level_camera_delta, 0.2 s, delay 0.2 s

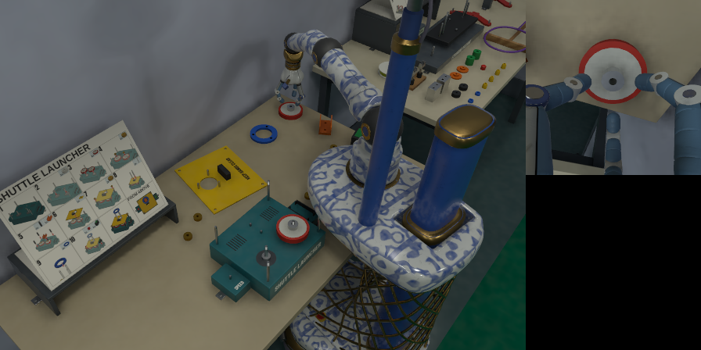R 114 1214 1679, 0 100 -1, -64 1 77, 56, tips 0 -36 147, 31 18 146, -31 18 147. Base. Camera 2022, 0 70 71, 100 0 0

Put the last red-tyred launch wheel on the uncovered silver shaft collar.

R500516498500501500491t500505500i496498500m504497500 B500500500
